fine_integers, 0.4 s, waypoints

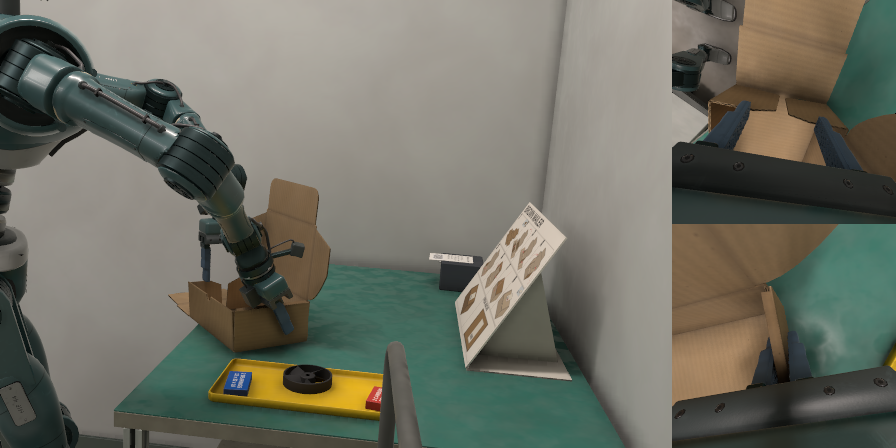R 485 -231 803, 47 4 -88, 8 -100 -1, 11. L 442 -4 849, 0 0 -100, 100 7 0, 78. Base. Camera -43 -1393 1251, 47 86 -19, 88 -46 6
48537,-23069,80319,-30208,-1115,-7632,1118,44221,-373,84900,21367,23003,-12,7755,0,0,0

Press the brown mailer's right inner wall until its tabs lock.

48648,-23209,80647,-30204,-1122,-7630,514,44156,-293,84206,21435,22991,-44,7844,4,-15,-2
